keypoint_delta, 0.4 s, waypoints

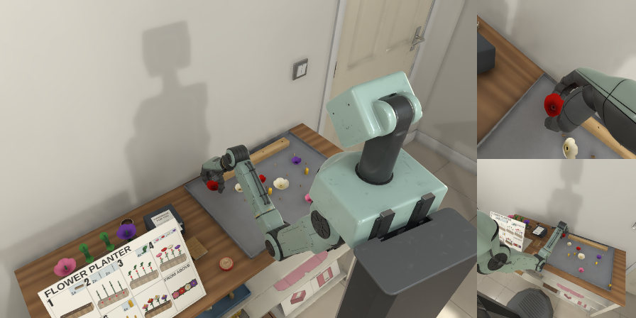R -111 1145 1100, 0 100 0, -68 0 74, 53, tips 19 19 149, 31 90 150, 8 92 150, -13 49 77. Base. Camera 1215, -1 67 74, 100 1 0

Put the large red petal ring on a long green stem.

R429470441499499501505501495t501500500i500498500m500499500r500500501 B500500499
